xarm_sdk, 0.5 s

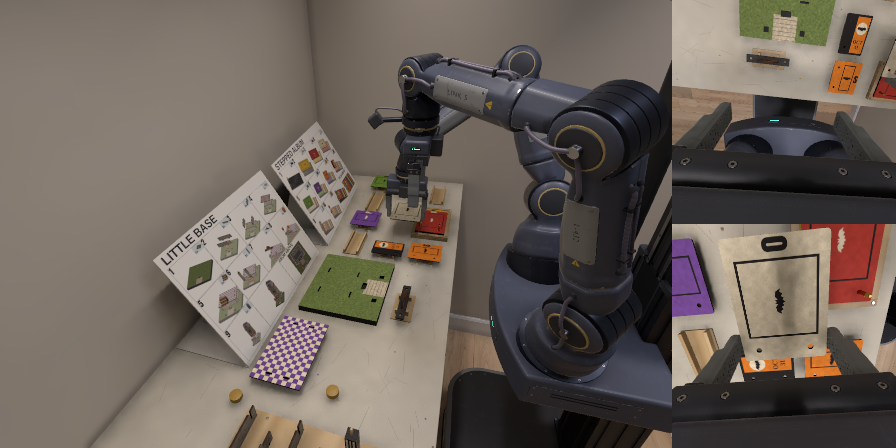R 428 -213 90, 0 0 -100, -100 2 0, 90. L 376 43 311, 0 0 -100, 0 -100 0, 110. Camera 311 746 667, 29 -80 -53, -95 -30 -7
right.set_servo_cartesian([428.1, -213.2, 90.2, -179.8, -0.2, -91.2])
right.set_gripper_position(694)
left.set_servo_cartesian([376.0, 42.8, 310.6, -180.0, 0.2, 0.0])
left.set_gripper_position(850)

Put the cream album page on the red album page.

right.set_servo_cartesian([356.6, -262.1, 86.6, -179.8, -0.1, -90.8])
right.set_gripper_position(682)
left.set_servo_cartesian([376.0, 42.6, 310.6, -180.0, 0.1, 0.0])
